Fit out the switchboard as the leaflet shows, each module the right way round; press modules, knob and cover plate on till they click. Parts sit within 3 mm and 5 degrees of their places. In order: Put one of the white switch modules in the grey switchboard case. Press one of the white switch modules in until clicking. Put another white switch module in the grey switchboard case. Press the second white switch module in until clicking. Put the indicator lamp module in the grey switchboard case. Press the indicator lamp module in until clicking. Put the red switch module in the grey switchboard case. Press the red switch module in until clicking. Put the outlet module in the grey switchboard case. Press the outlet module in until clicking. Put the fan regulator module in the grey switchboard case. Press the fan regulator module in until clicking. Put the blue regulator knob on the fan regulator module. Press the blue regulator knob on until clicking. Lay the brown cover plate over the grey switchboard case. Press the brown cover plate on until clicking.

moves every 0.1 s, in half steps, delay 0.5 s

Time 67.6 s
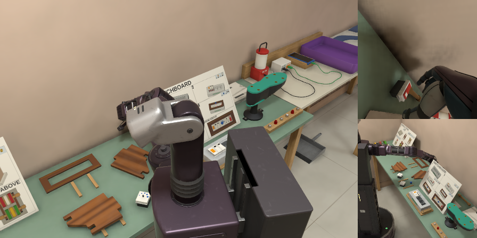C537 R456717534562577517473500596038t513505604i513573605m505537562r492534556l483533550e477645466

hold
hold
R499498496
hold
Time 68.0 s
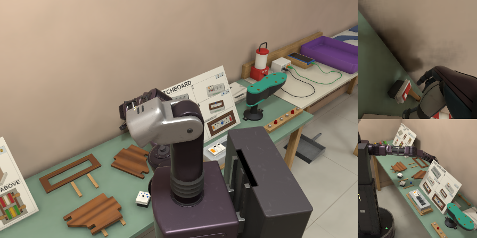C537 R457719537562577517473500596038t513505604i513573605m505537562r492534556l483533550e475646465

hold
R501498496
hold
R500500498
R498508502500496500500
R495516505500494500500
R495524505
R498526500502498500500
R499518496
R501506496
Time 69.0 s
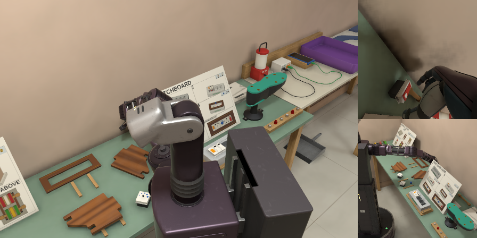C537 R457719537562577517473500596038t513505604i513573605m505537562r492534556l483533550e475646465

hold
Rt500506500i500494500
Rt500512500i500488500
Rt500512500i500488500
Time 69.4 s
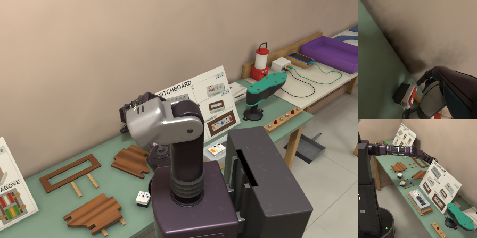C537 R457724538562576519470500596038t513505604i513573605m505537562r492534556l483533550e470649464

Rt500503500i500497500r500500499l500500499
Rt501506499i501494499m500500498r500500498l500500498
Rt501511498i501489498m500500497r500500497
Rl500500498
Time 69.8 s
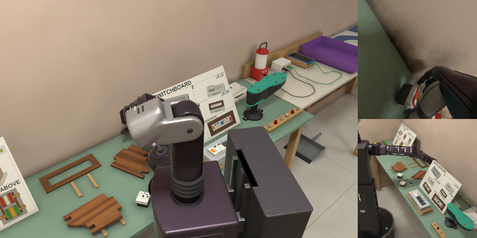C537 R457725538561577520470500595036t513506604i513572605m505537562r492534556l483533550e469649464

Rt501513498i501487498m500500497r500500498l501500498
Rr499500498
Rm500500497r499500498l500500498
Rr500500498l500500498
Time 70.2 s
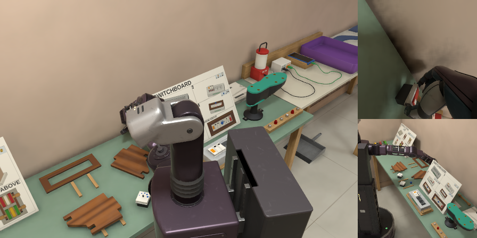C537 R456725538561577520470500595027t512512605i513566605m505537562r492534555l482533550e470649464

R501496496
R501490494m500500498r500500498l500500498
R499480492
R497468485498500500500
R494458479498498500500m500501498r500501498l500501499
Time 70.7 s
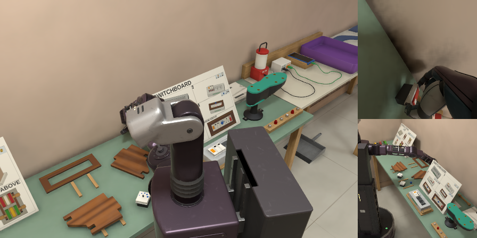C537 R457725538561577520470500595026t513513604i512565605m505537557r491534551l482533546e470649464

R482456462
R469458448500496502500
R455462433497492504500
R452468425493488503500
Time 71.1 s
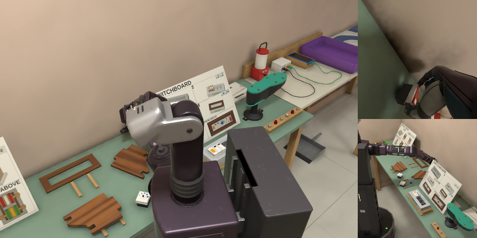C537 R456722538561577519470500595026t513513604i512565605m505537555r492534549l482533544e472648464

R457466421482480497500
R467462421471472489500
R477464423463462479500
R483470422458456474500
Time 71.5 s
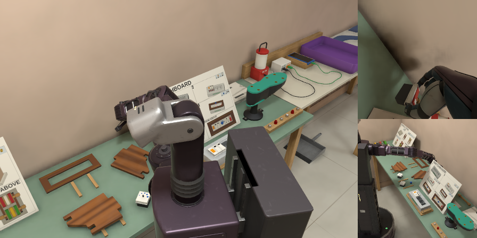C537 R452714529560577520468500595026t513513604i512565605m505538553r492535548l482534543e481644466

R485480424456454472500
R485490426458452474500
R486498429461452477500
R486500430463452479500t500512498r500501499l500501499
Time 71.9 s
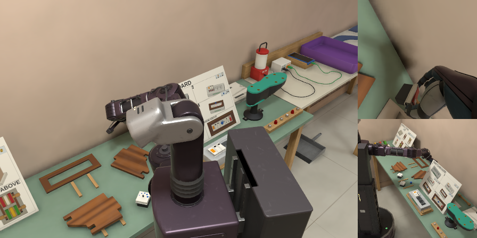C537 R444706514560578519453514587026t513513604i512565605m505538553r492535548l482534543e488642466

R487502435467456482500e478458496
R488502439468458486500e465416492
R490502439470458489500e467434492
R486500439469456491500e479466494
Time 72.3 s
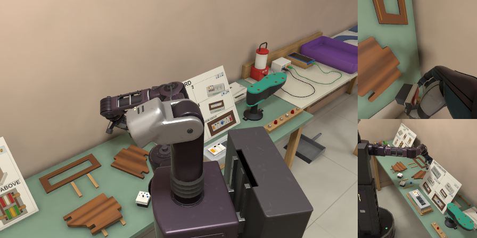C537 R441702499567572519433547558026t513513604i512565605m505538553r492535548l482534543e491640466

R488498443473458491500
R491500450475462494500
R492500452476462496500
R491500450476460496500
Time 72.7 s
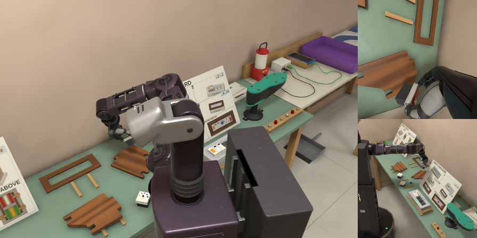C537 R439703487569568525427564525026t512513604i512565605m505538553r492535547l482535543e488632466

R491498448476460498500
R491498448476458500500
R491498446476456500500
R490498443473452501500
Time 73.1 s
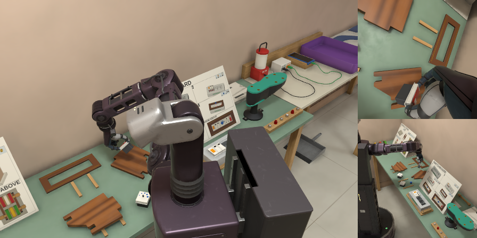C537 R437703477565569531428570493026t512513604i512565605m505538553r492535547l482535543e485628465

R490498439473450503500
R489498437471448505500
R490496431470446509500
R490496429470442511500
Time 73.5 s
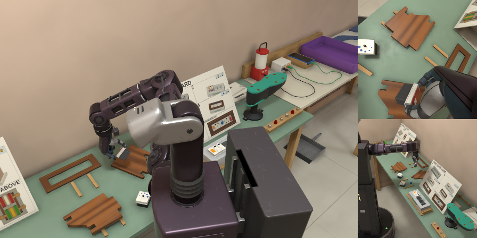C537 R434703466554575538438566457026t512513604i512565605m505538553r492535547l482535543e485629465

R490498427469440513500
R491498425467440514500
R491498423466440518500
R492498421466438522500
